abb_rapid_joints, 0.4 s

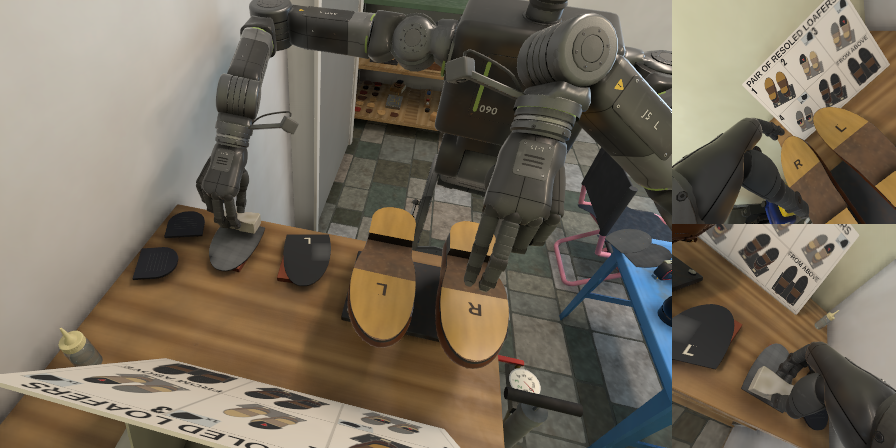R joints 36 90 -36 110 77 -48 19, 454 -445 51, 0 0 -100, 100 10 0, 18, tips 15 28 125, 24 62 126, 7 61 126, -9 41 65, -21 39 58. L joints 91 7 -56 91 45 -111 63, 530 -20 231, 0 0 -100, -100 0 0, 96, tips 15 12 123, 23 -106 124, 6 -106 125, -10 -40 66, -21 -39 60. Torso joints 226. Base. Camera 907 -87 578, -68 -23 -70, -36 93 4
T_ROB_R: MoveAbsJ [35.8,89.9,-35.9,109.5,76.7,-48.5,18.8], vmax, fine, tool0;
T_ROB_R: g_MoveTo 17.9;
T_ROB_R: Set_thumb [14.7,28.4,125.4];
T_ROB_R: Set_index [23.9,61.7,125.6];
T_ROB_R: Set_middle [6.7,60.9,125.6];
T_ROB_R: Set_ring [-9.5,40.8,64.9];
T_ROB_R: Set_little [-21.3,39.2,58.1];
T_ROB_L: MoveAbsJ [91.0,7.0,-56.4,91.5,45.4,-111.2,62.8], vmax, fine, tool0;
T_ROB_L: g_MoveTo 96.0;
T_ROB_L: Set_thumb [15.1,12.3,123.0];
T_ROB_L: Set_index [23.2,-105.5,124.3];
T_ROB_L: Set_middle [5.9,-106.2,125.3];
T_ROB_L: Set_ring [-9.7,-39.6,66.4];
T_ROB_L: Set_little [-21.4,-38.7,60.2];
Set_torso [225.7];
Set_base [0.0,0.0,0.0];

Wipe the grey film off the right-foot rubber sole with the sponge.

T_ROB_R: MoveAbsJ [34.3,88.9,-37.0,107.3,75.4,-46.4,18.0], vmax, fine, tool0;
T_ROB_R: g_MoveTo 2.6;
T_ROB_R: Set_thumb [14.8,33.0,124.6];
T_ROB_R: Set_index [23.5,59.5,125.1];
T_ROB_R: Set_middle [6.3,57.7,124.7];
T_ROB_R: Set_ring [-9.5,40.8,65.0];
T_ROB_R: Set_little [-21.4,39.4,58.2];
T_ROB_L: MoveAbsJ [91.0,6.9,-56.4,91.3,45.3,-111.1,62.8], vmax, fine, tool0;
T_ROB_L: Set_thumb [15.0,11.9,123.1];
T_ROB_L: Set_index [23.1,-105.7,124.2];
T_ROB_L: Set_middle [6.0,-106.2,125.3];
T_ROB_L: Set_ring [-9.7,-39.7,66.4];
T_ROB_L: Set_little [-21.2,-38.6,60.8];
Set_base [-0.1,0.0,0.0];
